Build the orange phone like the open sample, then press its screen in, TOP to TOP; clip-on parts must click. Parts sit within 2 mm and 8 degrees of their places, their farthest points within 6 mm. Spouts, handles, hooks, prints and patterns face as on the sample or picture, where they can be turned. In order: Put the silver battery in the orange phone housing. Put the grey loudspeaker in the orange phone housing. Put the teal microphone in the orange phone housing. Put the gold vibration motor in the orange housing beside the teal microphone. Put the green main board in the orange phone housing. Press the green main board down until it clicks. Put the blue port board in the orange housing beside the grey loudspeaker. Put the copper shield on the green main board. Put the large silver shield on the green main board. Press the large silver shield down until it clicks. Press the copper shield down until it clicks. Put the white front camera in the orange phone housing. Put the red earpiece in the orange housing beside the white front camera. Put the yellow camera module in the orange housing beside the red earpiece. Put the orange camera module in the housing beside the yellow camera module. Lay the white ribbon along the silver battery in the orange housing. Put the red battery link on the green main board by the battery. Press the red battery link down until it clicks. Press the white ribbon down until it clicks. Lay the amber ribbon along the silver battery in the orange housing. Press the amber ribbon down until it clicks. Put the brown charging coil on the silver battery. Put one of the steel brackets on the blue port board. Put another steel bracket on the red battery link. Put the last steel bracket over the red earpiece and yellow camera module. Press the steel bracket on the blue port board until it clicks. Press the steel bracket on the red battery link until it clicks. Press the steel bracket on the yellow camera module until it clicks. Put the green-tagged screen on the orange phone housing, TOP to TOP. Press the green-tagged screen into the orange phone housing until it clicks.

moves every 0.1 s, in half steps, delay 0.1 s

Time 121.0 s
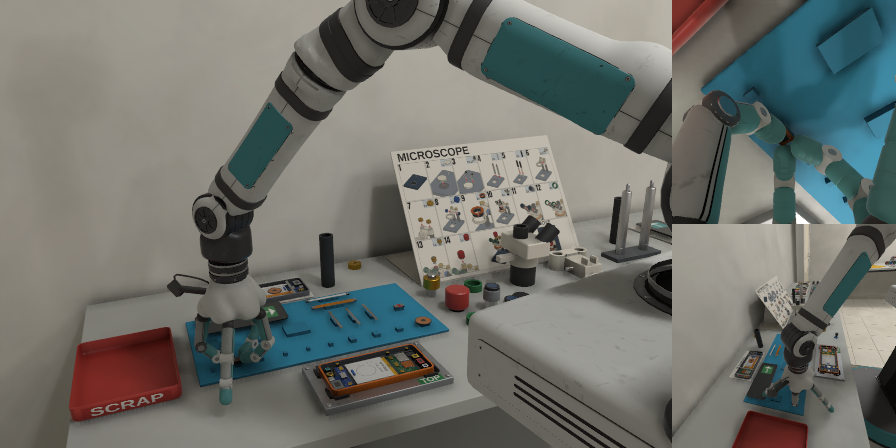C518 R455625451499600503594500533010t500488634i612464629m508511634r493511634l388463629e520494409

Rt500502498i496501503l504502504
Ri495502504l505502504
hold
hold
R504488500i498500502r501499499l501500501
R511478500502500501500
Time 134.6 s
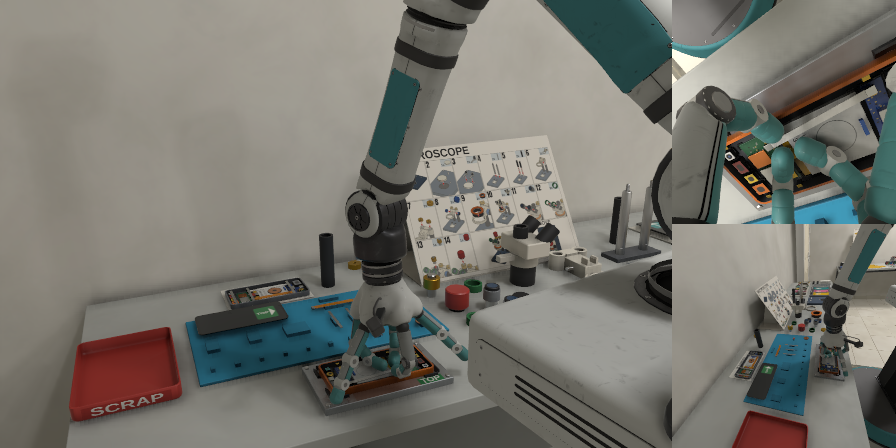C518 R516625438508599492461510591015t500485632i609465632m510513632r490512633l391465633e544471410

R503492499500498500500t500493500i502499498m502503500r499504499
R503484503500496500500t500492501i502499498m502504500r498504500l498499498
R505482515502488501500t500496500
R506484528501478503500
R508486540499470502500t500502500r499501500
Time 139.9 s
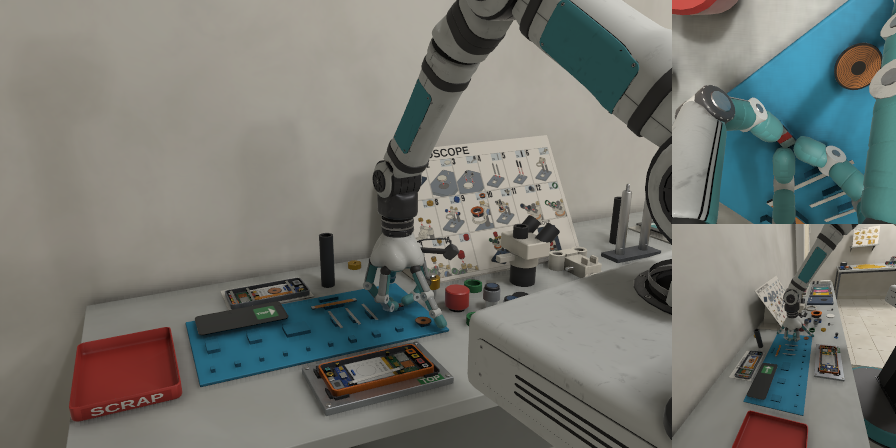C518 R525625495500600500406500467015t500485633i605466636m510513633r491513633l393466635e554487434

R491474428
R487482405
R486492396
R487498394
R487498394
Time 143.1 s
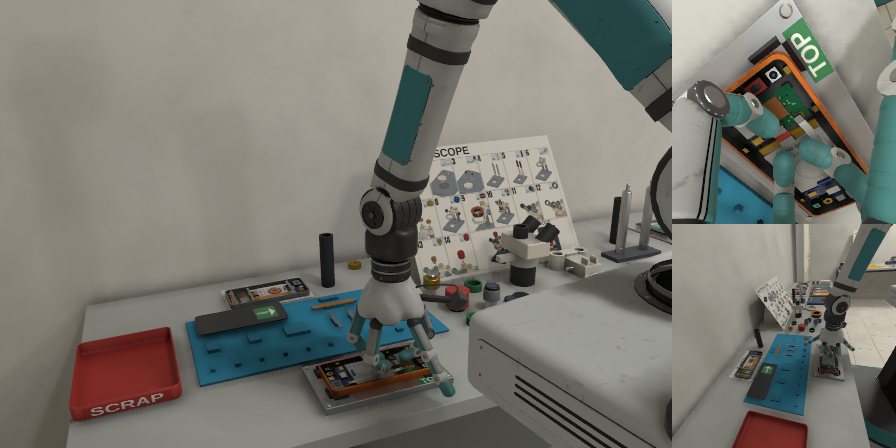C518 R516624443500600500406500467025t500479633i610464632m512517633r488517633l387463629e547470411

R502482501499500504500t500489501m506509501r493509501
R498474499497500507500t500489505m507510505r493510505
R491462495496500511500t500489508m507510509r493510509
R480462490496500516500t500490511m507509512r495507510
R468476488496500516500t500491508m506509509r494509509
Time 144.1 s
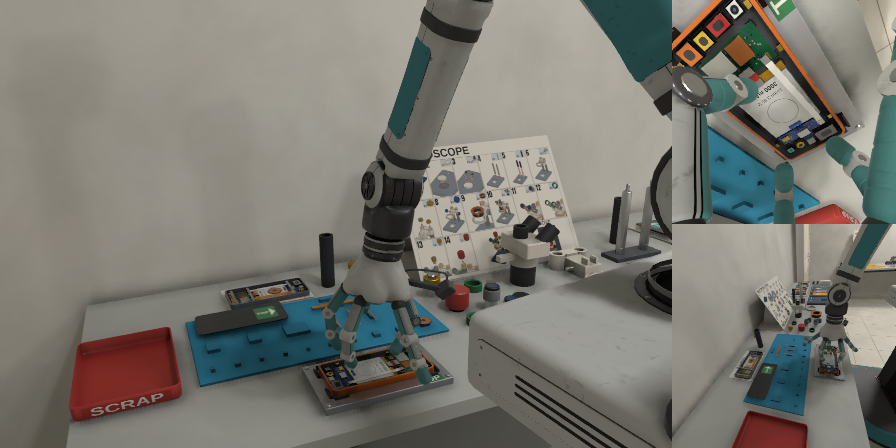C518 R507616440484599495407483467075t500455646i610464632m527537646r473537647l387463629e551465406

R497504497
R501504498
R503504499
hold
hold
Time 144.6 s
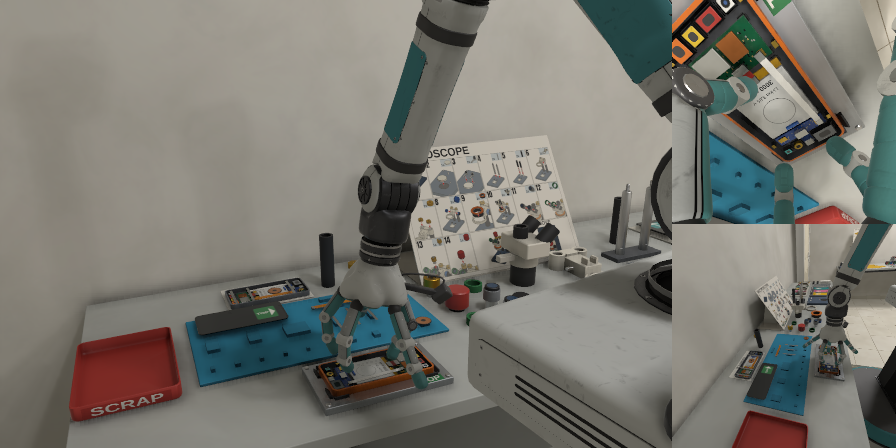C518 R506617439484599494407483467076t500454647i610464632m527537647r473537647l387463629e550466407

hold
R503500499
R502502501
R502504501
R503504499
R503506499
R503506499
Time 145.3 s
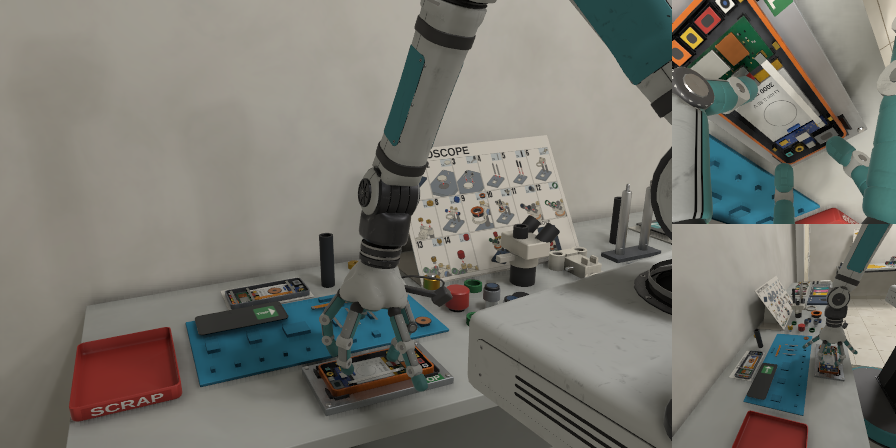C518 R506618439484599494407483467076t500454647i610464632m527537647r473537647l387463629e549467407

R503506499
R503508499
R501512498t500499500
R501512498
Rt500497501
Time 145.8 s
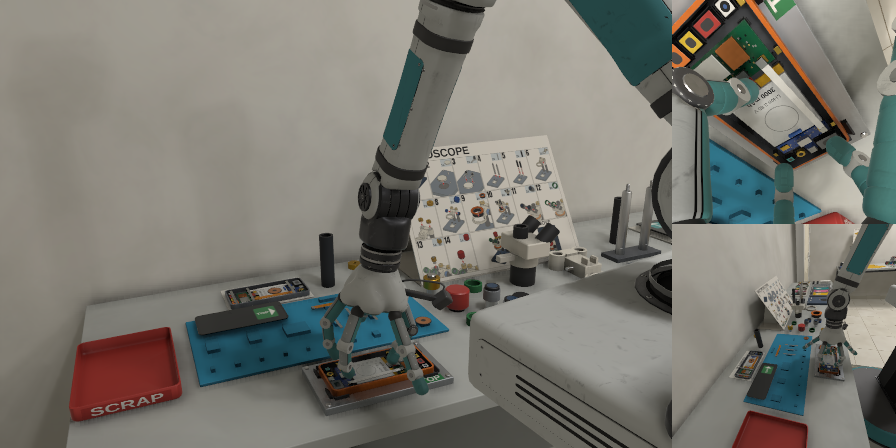C518 R506620439485599495407484467075t500456646i610464632m527537647r473537647l387463629e548468408

hold
R499510497t500496502
hold
Rt500495502
R499508497
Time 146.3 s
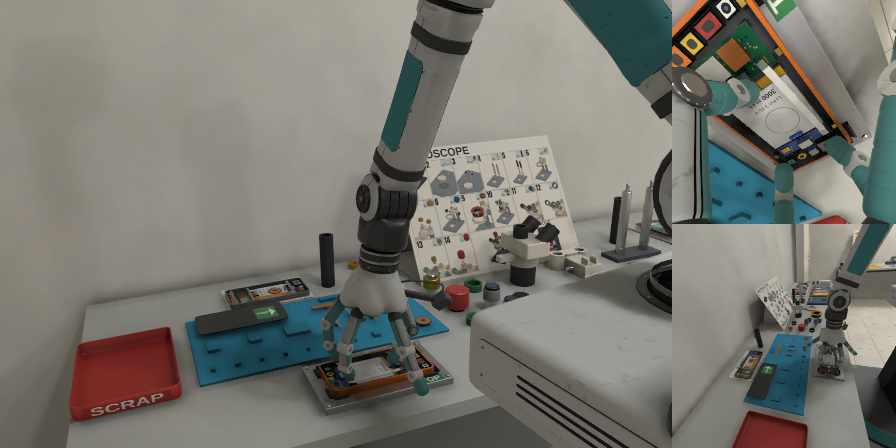C518 R506620439486599496407485467074t500456645i610464632m527537647r473537647l387463629e548468408

R499500497t500494503
R496490494t500494503
R484484479t500494502
R471482463t500497501
R473488464t500502499
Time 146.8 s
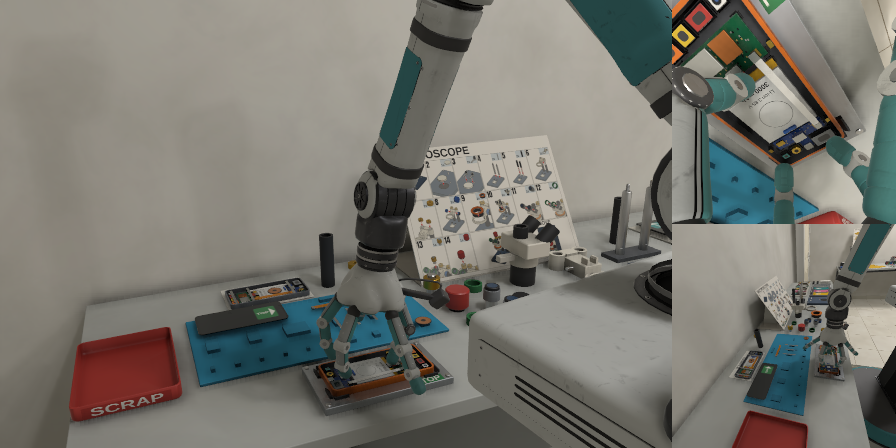C518 R504618438485599495407484467078t500451648i610464632m527537647r473537647l387463629e548467406

R480496473t500504499
R489500485
R497502492t500502499
R499504497
R501504498
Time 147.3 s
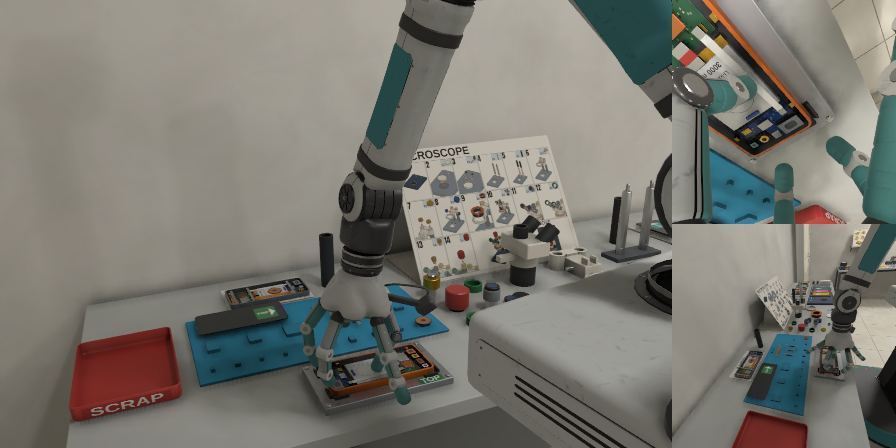C518 R499617431484599495407483467076t500454647i610464632m527537647r473537647l387463629e546466403

R503504499
R503506499
R503508499
R503508499
R503512499
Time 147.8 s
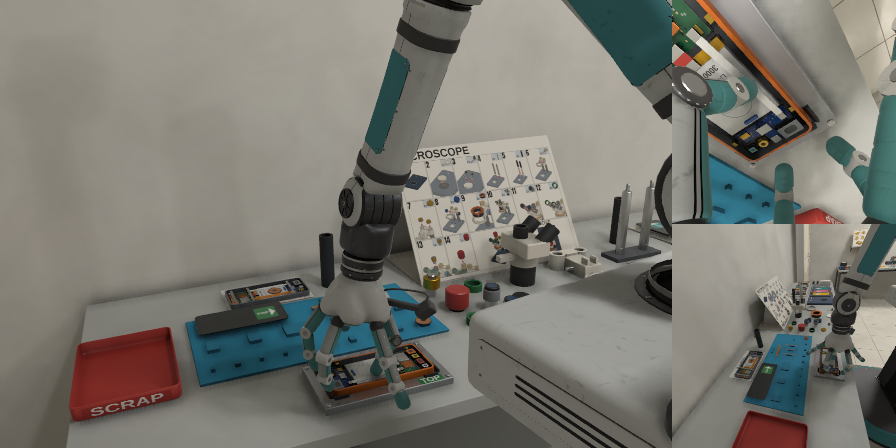C518 R499619431484599495407483467076t500455646i610464632m527537647r473537647l387463629e545467404

R501514498
hold
Rt500497502
R499504497
R499498497t500496503
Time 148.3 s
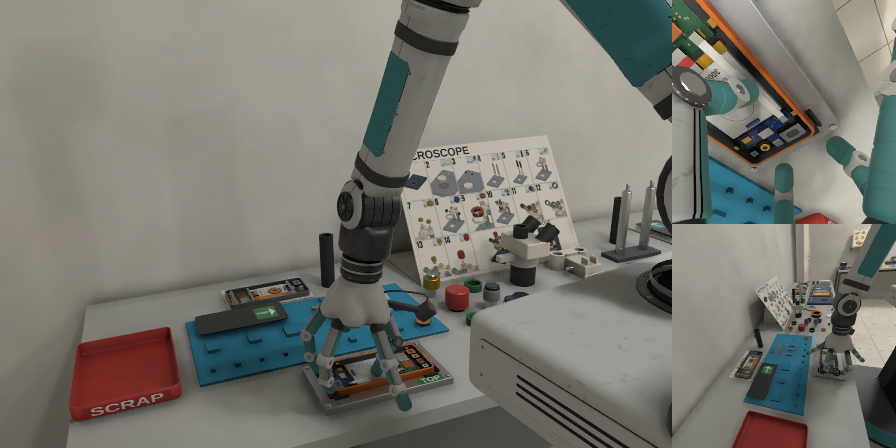C518 R499620432486599495407485467075t500456645i610464632m527537647r473537647l387463629e544468404

R501492498
R503486499t500497502
R503486499
Rt500501499
hold
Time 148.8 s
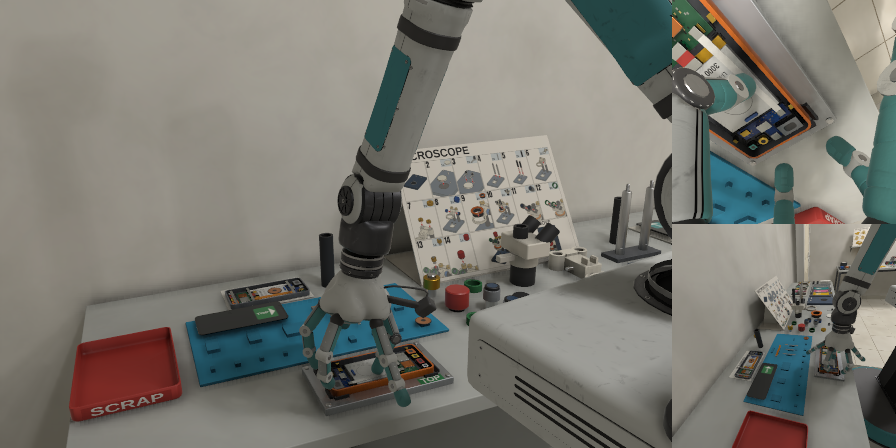C518 R499618431485599495407484467077t500452648i610464632m527537647r473537647l387463629e546466403

Rt500502499
R502498501t500503499i503499497m499499500r501499500
R503496508t500506495m497496497r503496497
R502496516500502500500t500509491m495493493r505493493
R503496531499514497500t500511488m494492489r506491489
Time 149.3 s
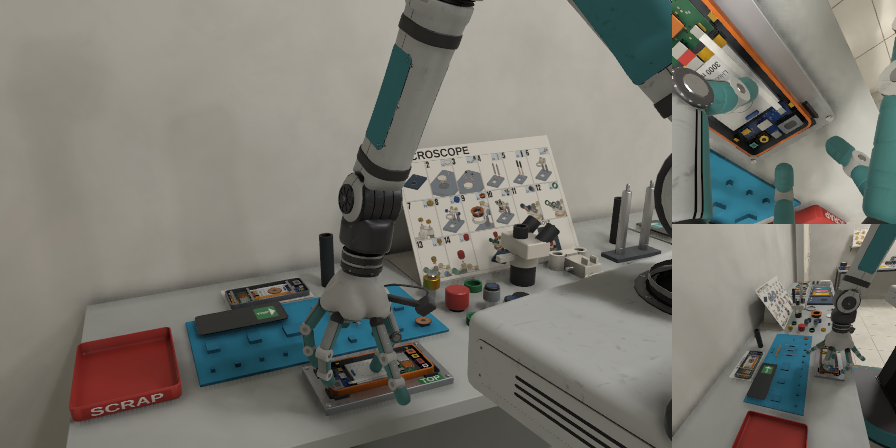C518 R499617432484599494407483467069t500458644i610464632m525535645r475535645l387463629e546466404

R503498544499526497500t500511490m494492489r506491489
R503498555497534497500t500510494m494492492r506492492
R503498559498536495500m494491496r506492496
R504498563498538493500t500504500m494491499r506492499
R504498563498538495500t500502500m494491500r506491500
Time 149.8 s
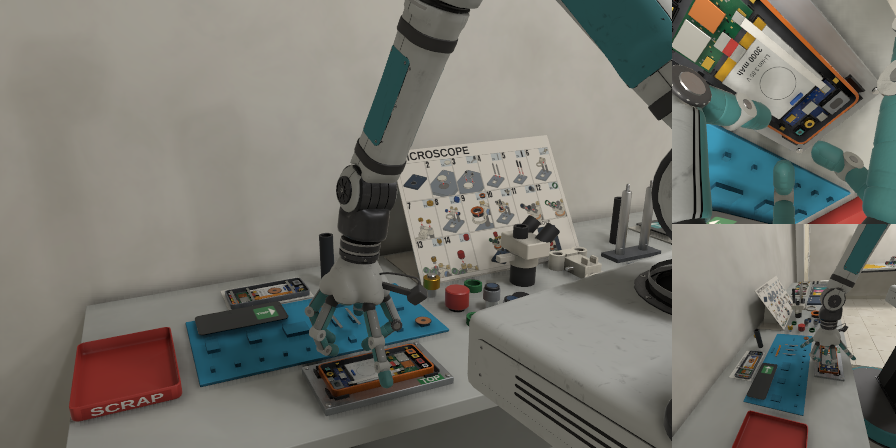C518 R499617444486599496401486490041t500472633i610464632m517524633r483523633l387463629e546469408

R504498563498538495500t500503500m497496500r503496500
R504498563498538495500t500504500m497496500r503495500
R504498562500538496500t500504500m498497500
R504498562500538496500t500506500
R502498563498538495500t500505500
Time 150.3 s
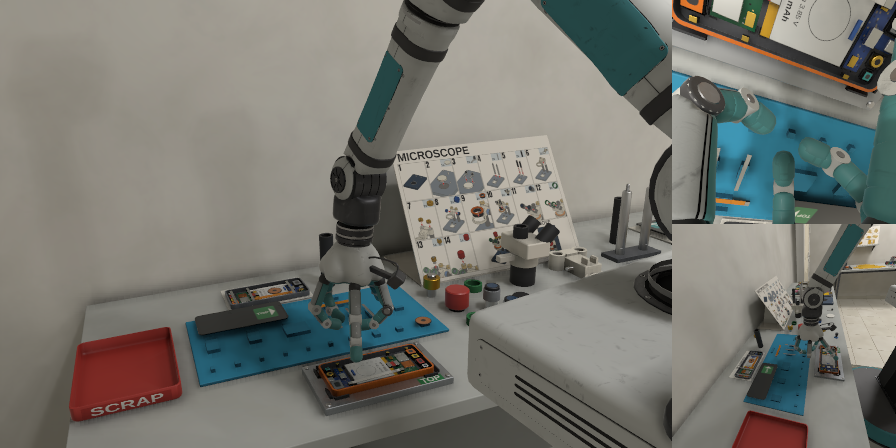C518 R500617462490600498404491526024t500477633i610464632m511515633r489515633l387463629e546474416

R502500563498538495500t500501499m499499499r501499499
R504498563498538493500t500504497i501499499m497496497r503497497l503501503
R504498562498538495500t500502500i503499497m499500500r501500500l500499500
R504498562498538495500i504499496m500501500l500500499
R504498563498538495500i503499497m501502501
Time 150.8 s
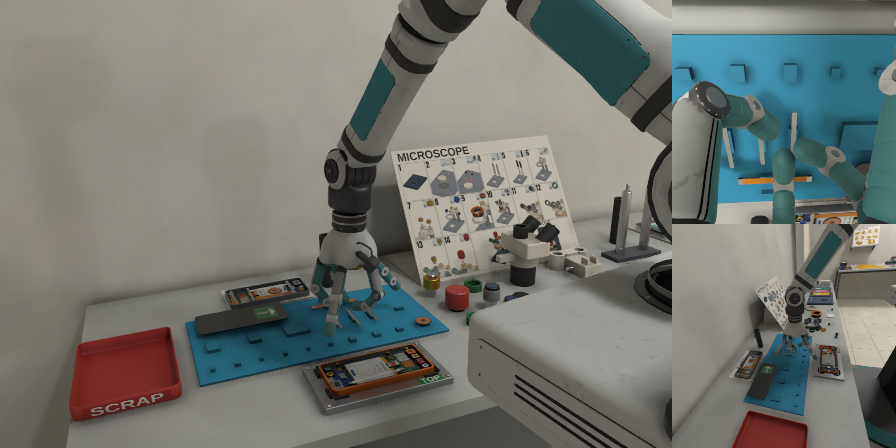C518 R500617479495600498419497559015t500483631i610464632m509512631r491512632l388464630e545481424

R502498563500538496500i503499497
R504502562500538496500l496499497
R503506561498538495500i503499497l496499496
R503514559498538495500
R504526546500536496500l499500499
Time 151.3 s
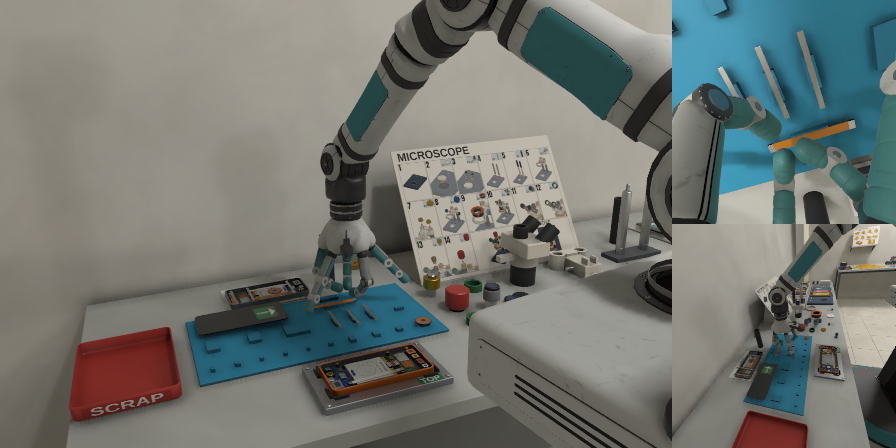C518 R501618497499600496446503584017t500483633i611464631m510514632r491513633l388464630e545491432

R503534531500530496500
R503530516499520497500
R502522505
R503512499
R501506498
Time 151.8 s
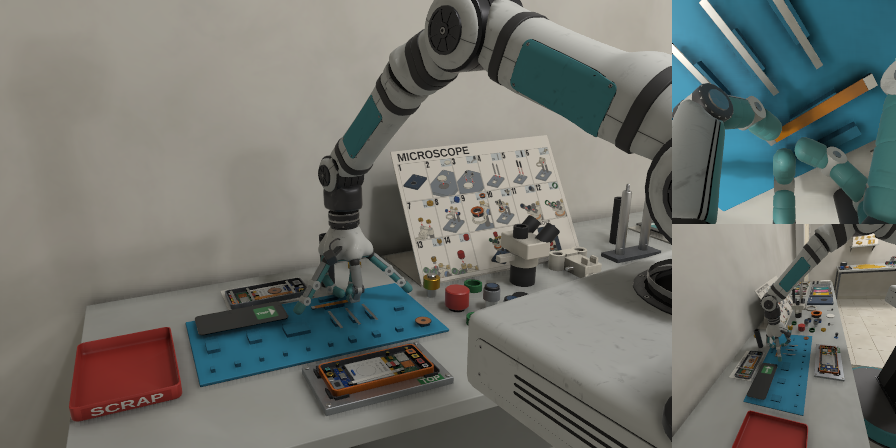C518 R501626504502600495467505594017t500483633i611464631m510514632r491513633l387464629e543503438

R501502498
hold
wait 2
Rt500503500i501500499m499498500r502497500
Rt500505500m497496500r503496500
Rt500505500r503495500
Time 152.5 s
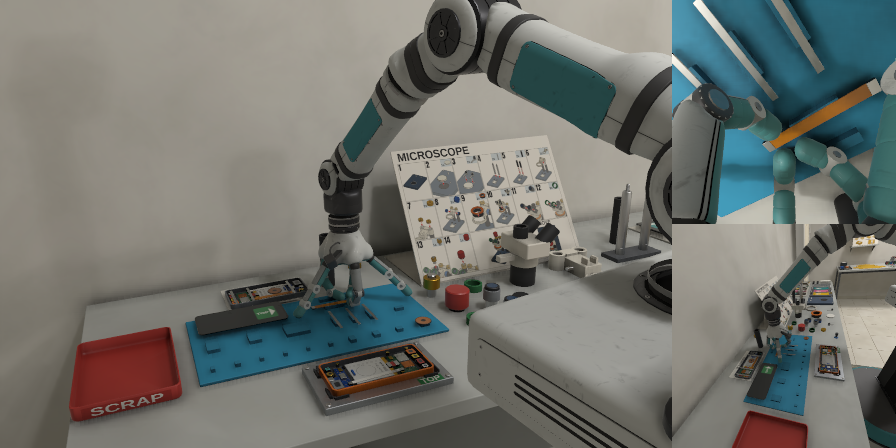C518 R501627504501600495466505594017t500483633i611464631m510514632r491513633l387464629e543503438

Rt500505500i502499498m497496500r503495500
Rt500505500m497496500r503495500
Rt500505500m497496500r504495500
Rt500502498m499499499r502498498
Rt500503496i499500500r502498496l503501503
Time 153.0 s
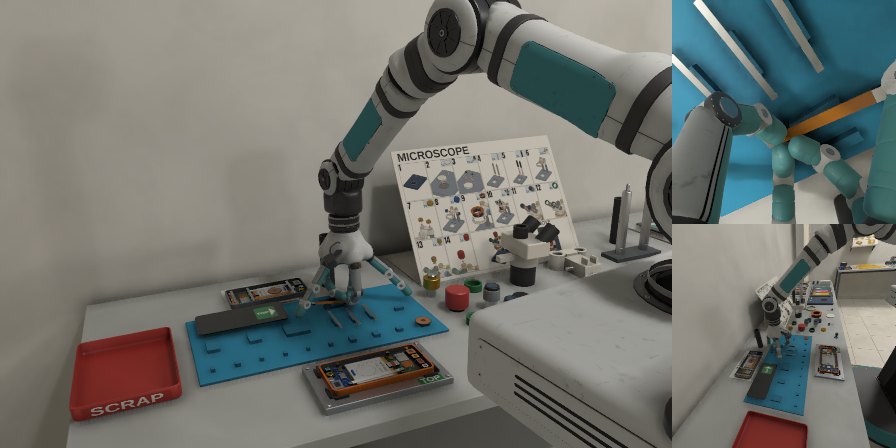C518 R501627504501600495466505594005t500489635i611464631m507509634r494508635l387464629e543503438

Ri498501502m499499497l506502505
Ri498501502
Rt500502498i499500501r502498498l505501504
Rl504501503
hold
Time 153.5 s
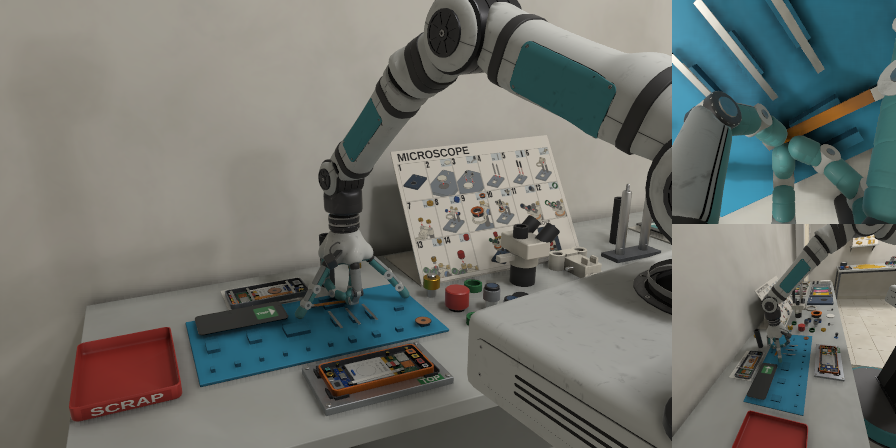C518 R501627504501600495466505594005t500489633i608465633m507509632r494508633l393465634e543503438

R503496499
R503488499
R503482499500492500500
R502478494500480500500
R502480488500470500500
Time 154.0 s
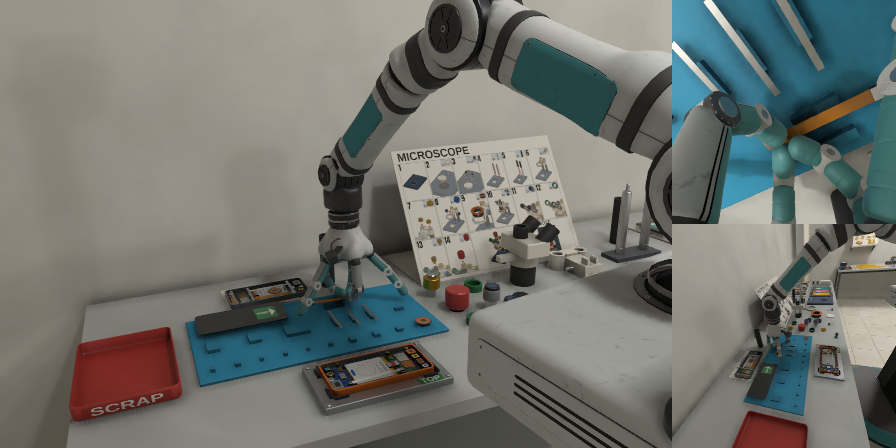C518 R501625504502600495462505592005t500489633i608464633m507509632r494508633l396466636e543502437

R501482481500466500500
R500486477501464498500
R501490475501462498500
R502492473498462499500
R502494473498462499500
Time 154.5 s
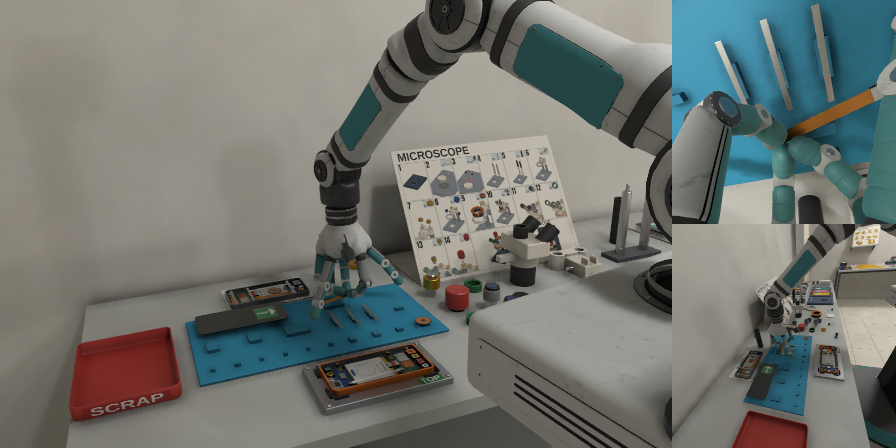C518 R501621498504600496434505575005t500489633i608464633m507509632r494508633l396466636e543496434

R502494473500462500500
R502496473500462500500i499501501r501498499l501500501
R502496473500462500500
R500498472500462500500
R502498471501462498500
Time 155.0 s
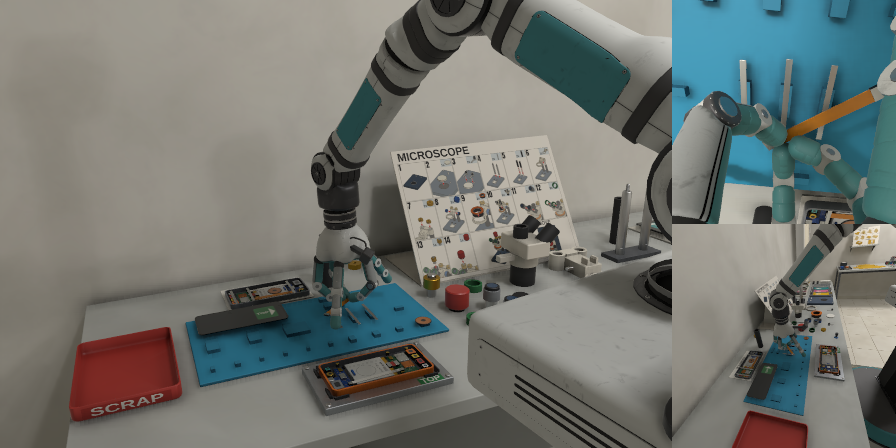C518 R500620491506600498410506543005t500489633i607465634m507509632r494508633l396466637e542490429

R502498473501462498500
R500498472500464500500
R502498473500464500500
R502498473500462500500
R502498473500462500500
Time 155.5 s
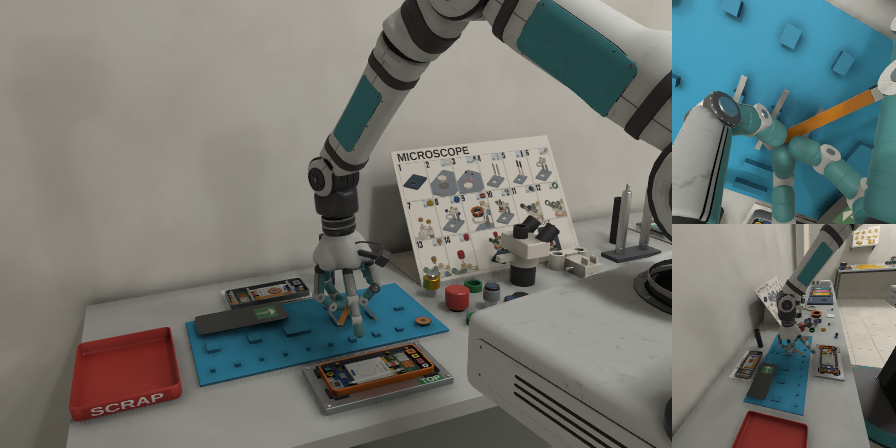C518 R500620484507600501401507513005t500489633i607465635m507509632r494508633l396466637e541487426

R502498473500462500500
R502498471501462498500
R502498473501462498500
R502496473500462500500
R502498473500462500500
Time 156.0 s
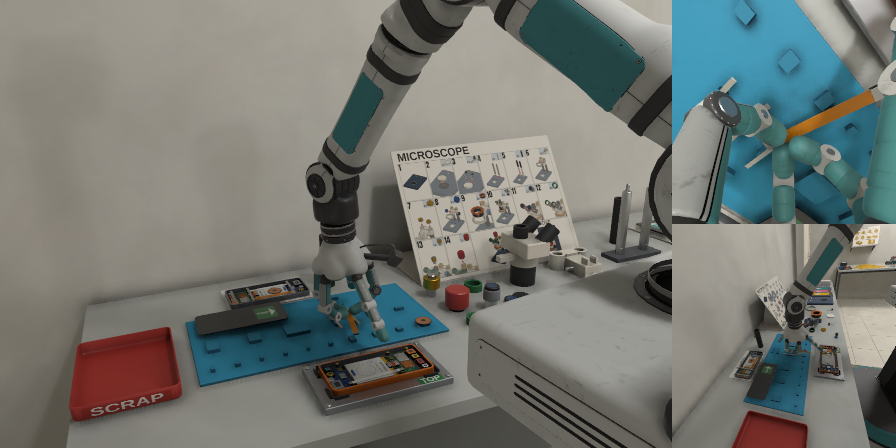C518 R500620476507600504404508473005t500489633i607465635m507509632r494508633l396466637e541482421

R502498473500464500500
R502498473500464500500
R502498473500462500500
R502498471500462500500
R502498473500462500500
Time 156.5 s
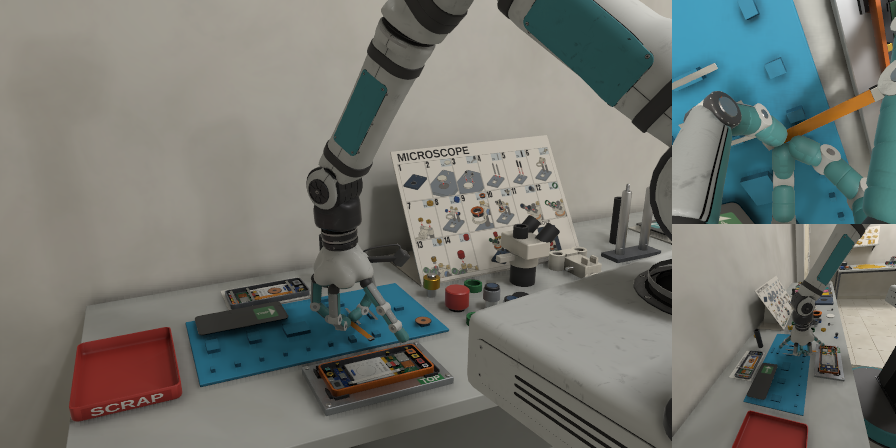C518 R500620470505600506418508444005t500489633i607465635m507509632r494508633l396466637e541480418

R502498473500462500500
R502498473502462501500
R502498473502464501500
R502498473500464500500
R502498473500462500500
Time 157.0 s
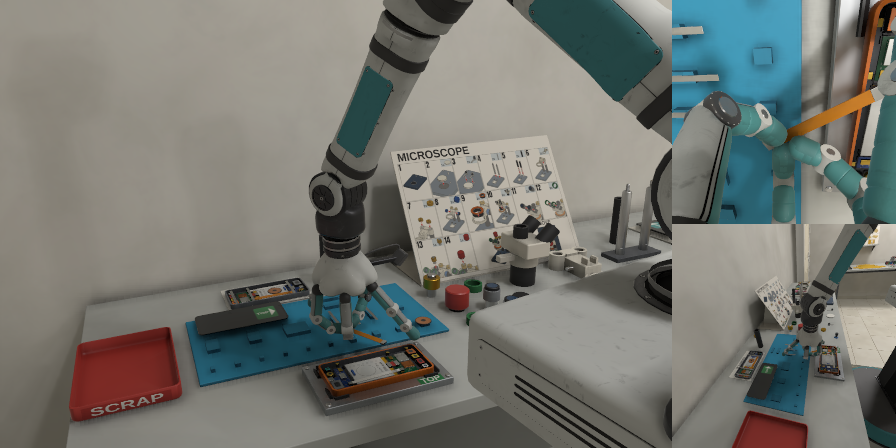C518 R500620462503600508443509419005t500489633i607465635m507509632r494508633l396466637e541476414

R502498473500462500500t500503498r501499500
R502498471500462500500
R502498473500462500500
R502498473501462503500
R502498473501464503500
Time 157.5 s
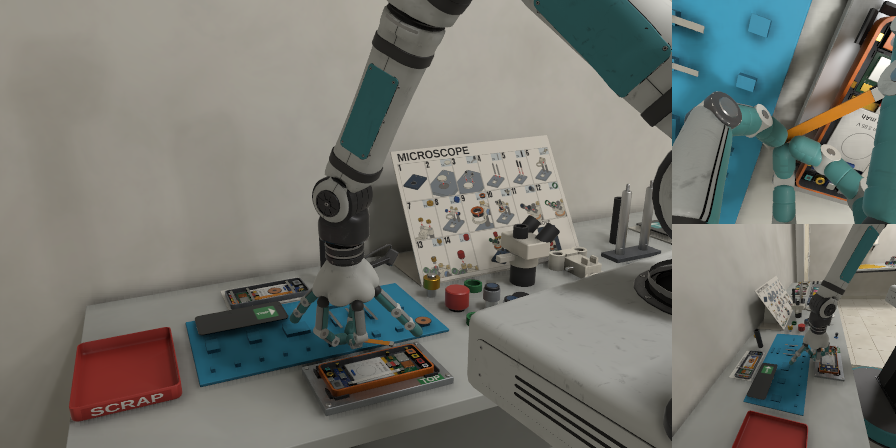C518 R500620455500600509476509403005t500490632i607465635m507509633r494508633l396466637e541473411

R502498473500464500500
R502500473500462500500
R502500473500462500500
R504500474500462500500
R501500475499464502500
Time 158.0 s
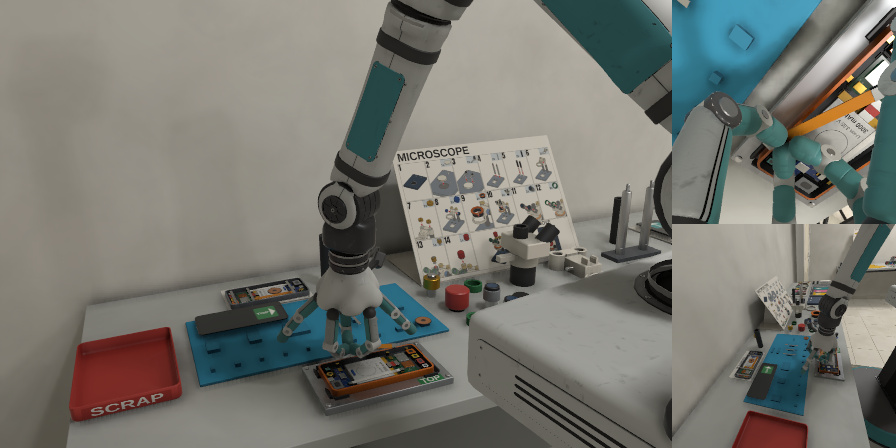C518 R500621448496600509511509401005t500490632i607465635m507509633r494508633l396466637e542471407

R502502477501468503500
R503504480502476501500
R502506484500486500500
R502508490
R502508494
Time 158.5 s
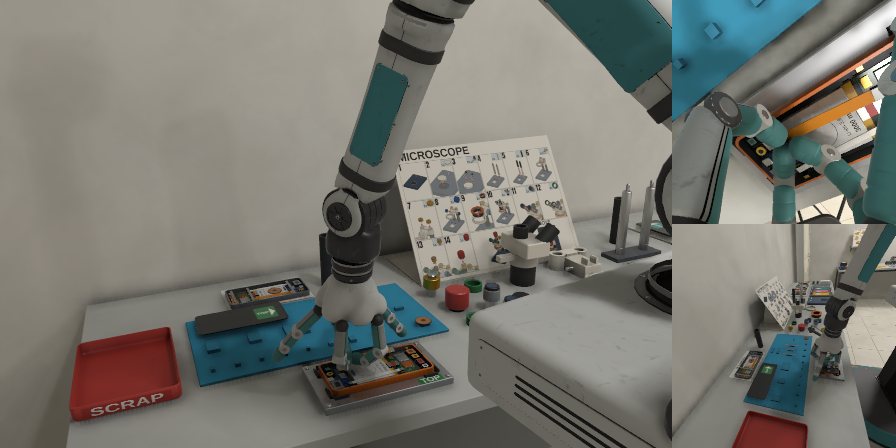C518 R499622442494599508533510406005t500490632i607465635m507509633r494508633l396466637e541470406

hold
R503500499
hold
Rt500501499m498498498r500498499
hold
R502500501499498502500
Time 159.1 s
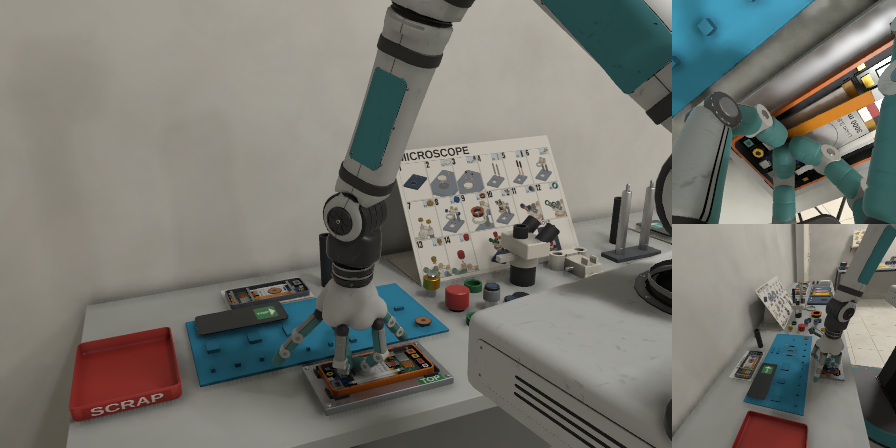C518 R500623442494599508533510406005t500490632i607465635m507509633r494508633l396466637e541471406

R502502501499494502500
R502504501499492504500
R502504501499492504500
R502502501499494502500
hold
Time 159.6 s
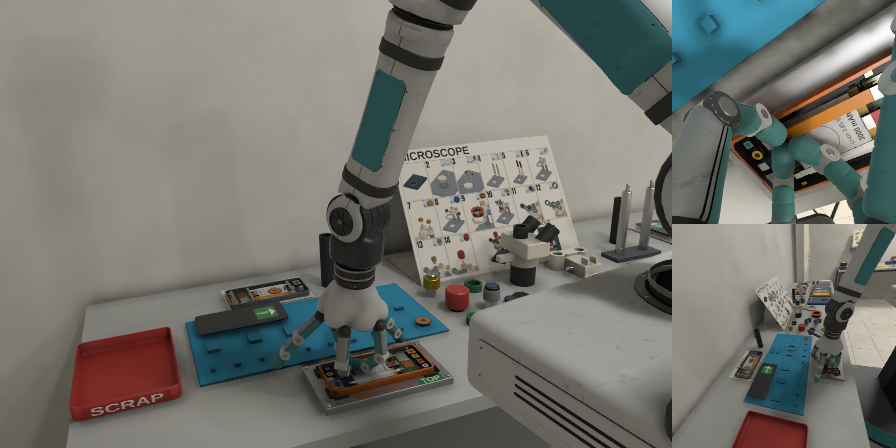C518 R499624442491599507537510408005t500489633i607465635m507509632r494508633l396466637e541472407

hold
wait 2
R504498500m499500500
R506498500t500501500m499500500r500499500
R508498501t500499500m500501500r500501500
Rm501501500r499501500
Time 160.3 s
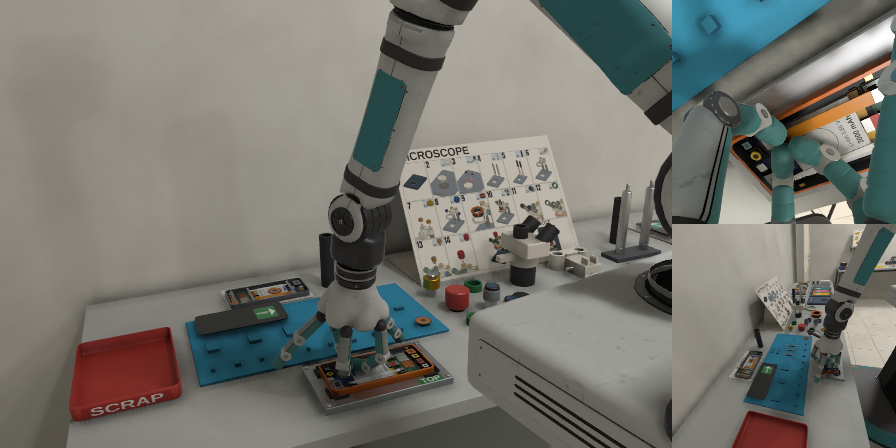C518 R500625442491599507538510408005t500489633i607465635m507509632r493508633l396466637e541472407

R506500500t500498500r499502500
Rt500498500m501502500
Rt500494500m503504500r498504500
Rt500491500i503499498m504505500r496508500l496499497
Rt500491500i504499496m503504500r496509500l493498495
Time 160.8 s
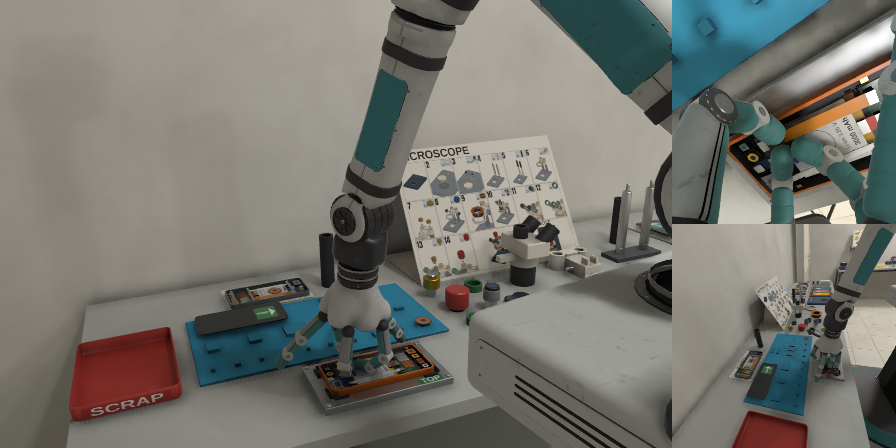C518 R500625443491599507538510408011t500486632i607465634m509512632r491509632l396466637e541472408

Rt500492501i504498496r497509500l493498494
R503498499t500494501i504499496m501502500r498507500l495498495
R503492499t500492501i504499496m503504500r497509500l497499497
R503486499499502502500t500489501m504507500r495510500l498499498
R503486499497512501500t500492500m506509500r495507500
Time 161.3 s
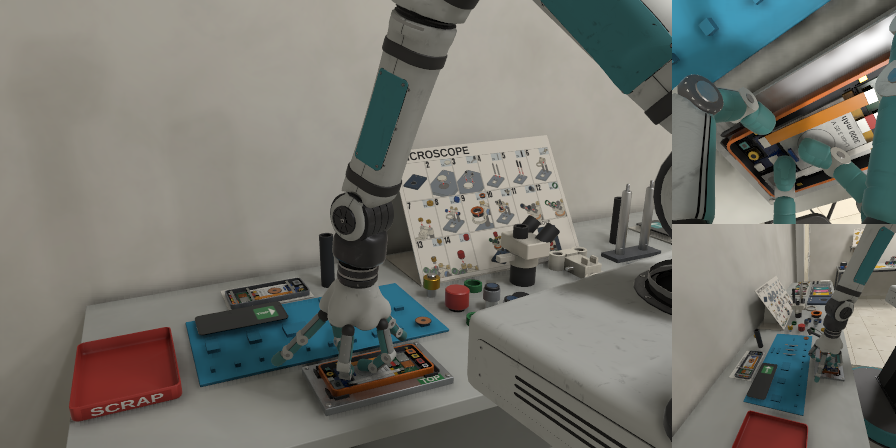C518 R500623443491599507537510408035t500472633i608465633m513518632r485523632l391464633e542471407

R503490499496522500500t500494502m507510502r495505502l496499496
R502492501495530502500t500494506i506498494m507510506r495505506l496499496
R502490501495536502500t500493508m507510510r494506510
R503490499493538502500t500492510m505507510r495505510
R501490498493536502500t500492508i504498496m506508509r494507509
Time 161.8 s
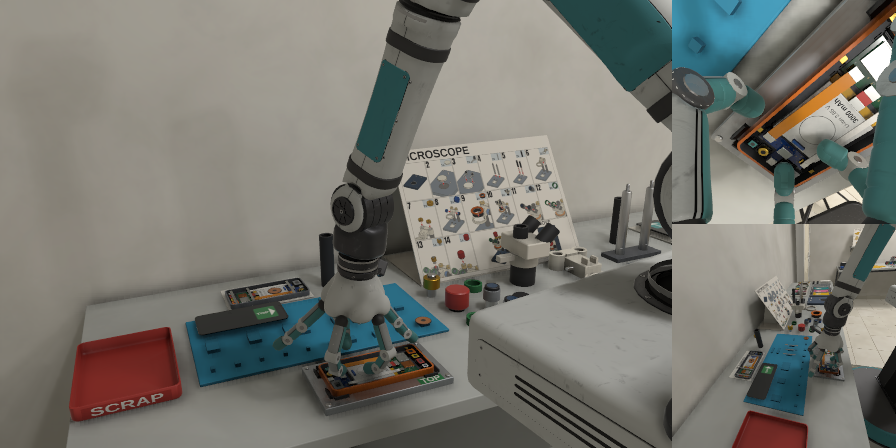C518 R500621443491599505513506401060t500462639i610465632m522531640r477531640l391465633e543470407

R502490501493536502500
R502490501493536502500
R502490501493536502500i503499497
R500492500493536502500t500498500
R500492500493536502500t500498501
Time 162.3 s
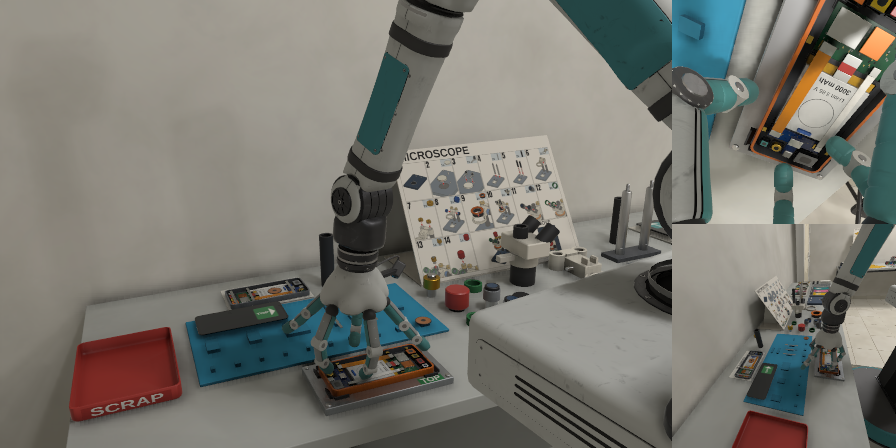C518 R500619443491600501479499402075t500456646i611464631m527537647r473537646l391465633e544469407

R501492498493536502500
R501490498493536502500
R501490498493536502500
R500492500493536502500
R498492499493536502500
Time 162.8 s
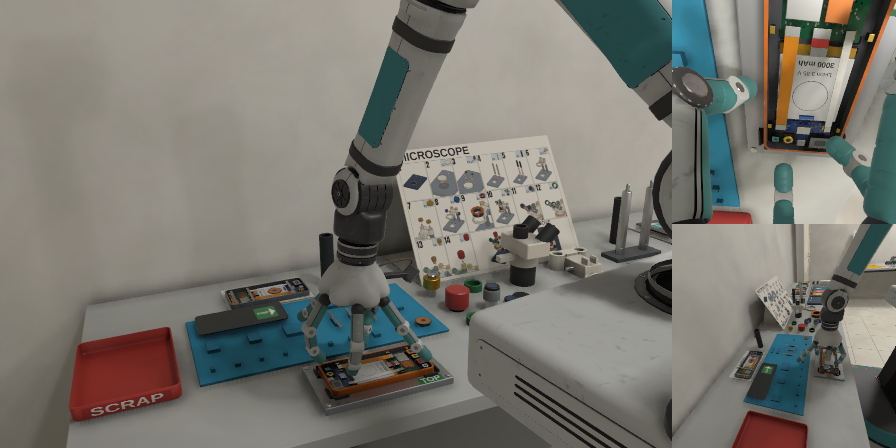C518 R500617442489599498447492416076t500454647i611464631m527537647r473537646l391465633e545468407

R499492497493536502500
R499492497493536502500
R499494497493536502500
R496494499493538502500
R494494498493536502500
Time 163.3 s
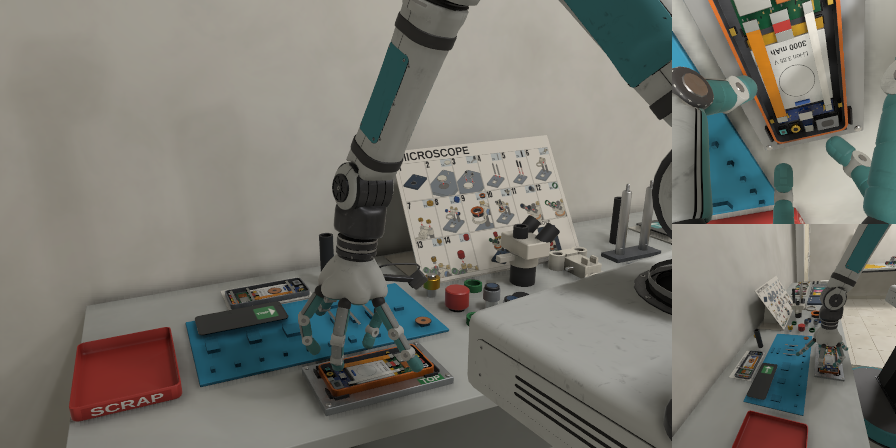C518 R498616442487599495422487439076t500454647i611464631m527537647r473537646l391465633e546468407

R494496498493536502500
R497498497496532500500
R497498497496528500500
R495500496497516501500
R493504497497506501500
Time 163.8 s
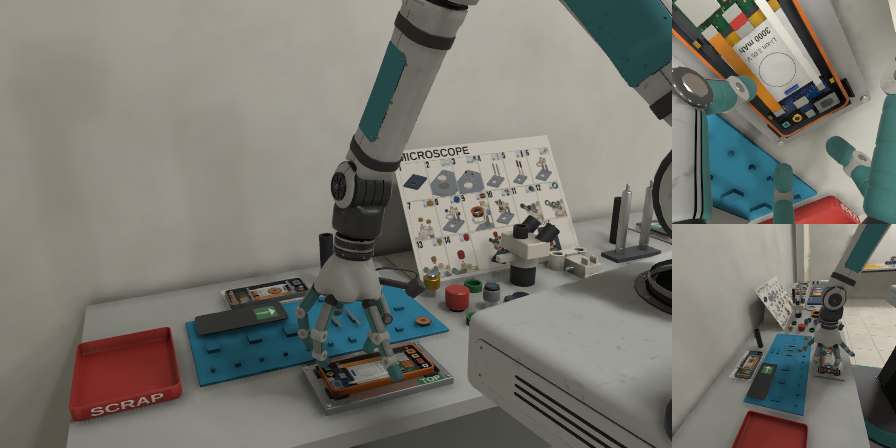C518 R496615441485599494407484466076t500454647i611464631m527537647r473537646l391465633e546468407

R494506498
R498506499
R503502499
hold
hold
hold
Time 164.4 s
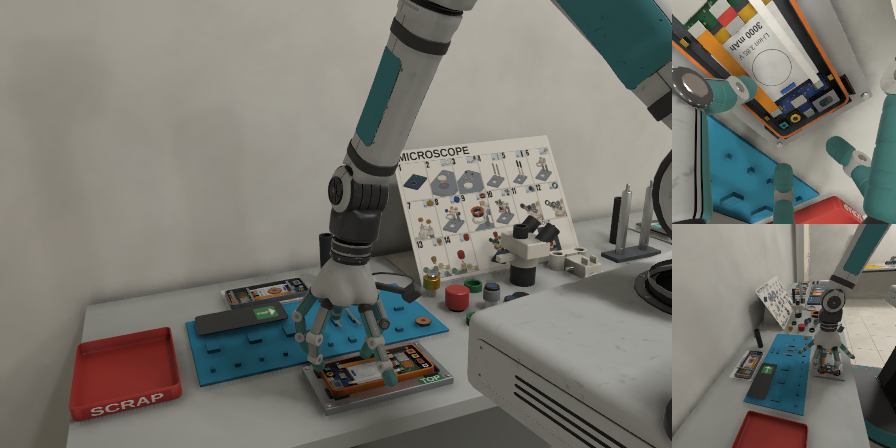C518 R495617441484599494407483467076t500454647i611464631m527537647r473537646l391465633e545469407

R502500501
R502502501502500501500
R503504499
R503506499
R503506499
R503504499
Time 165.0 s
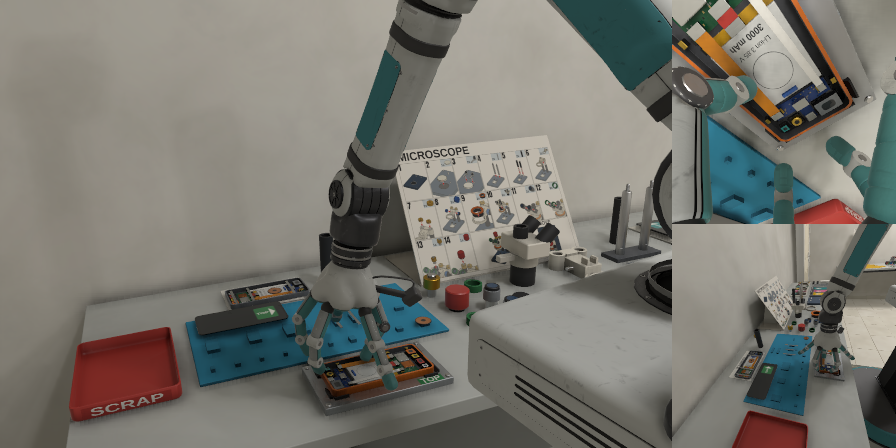C518 R495619441484599495407483467076t500454647i611464631m527537647r473537646l391465633e544470408

R503506499
R503510499
R501512498
R500512500t500499500
R500512500
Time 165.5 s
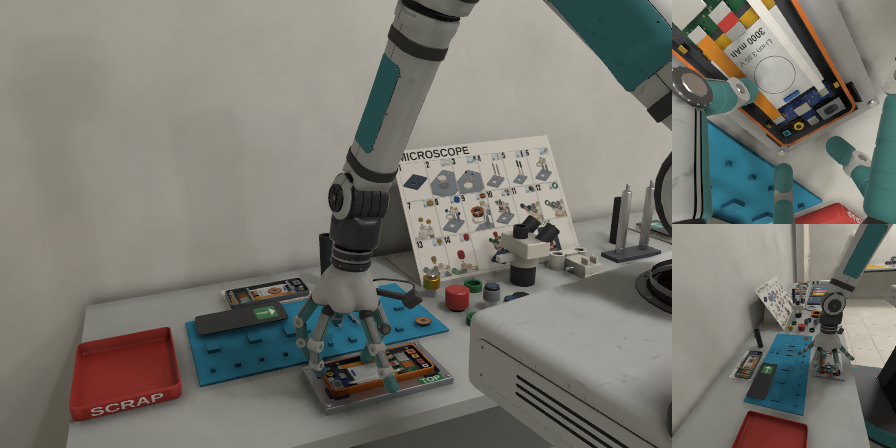C518 R496620441485599495407484467075t500455646i611464631m527537647r473537646l391465633e544470408

Rt500498501
R499504497t500497502
R499498497
R499490497t500497502
R501484498
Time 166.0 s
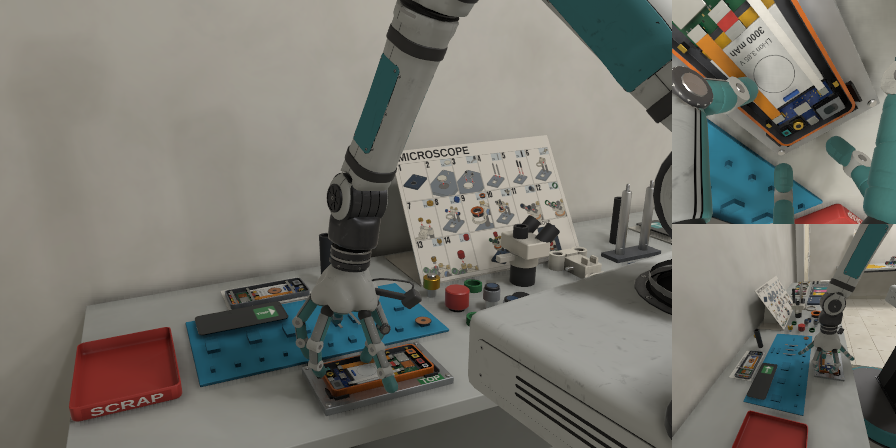C518 R495619441485599495407485467076t500454647i611464631m527537647r473537646l391465633e543470408

R503486499
Rt500501499
hold
R502498501
R504498501t500502500i501500499m499499500r501499500
R510496508t500505497m497496497r503496497
